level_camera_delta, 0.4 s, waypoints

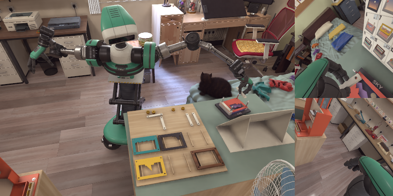R -655 616 986, 0 100 0, -72 0 -70, 96, tips 15 -12 123, 21 106 124, 4 106 125, -13 107 122, -28 104 102. L 626 769 931, -1 100 -1, -99 -2 -11, 12, tips 14 -34 124, 23 -61 125, 6 -61 125, -10 -42 56, -22 -42 51. Base. Camera 925, 0 66 75, 100 0 0

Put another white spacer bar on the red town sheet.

R500501500500499500500t500500500m500500500 L545531513501471500488t502489497i500504499m500504498r499501501l501501501 B500500500
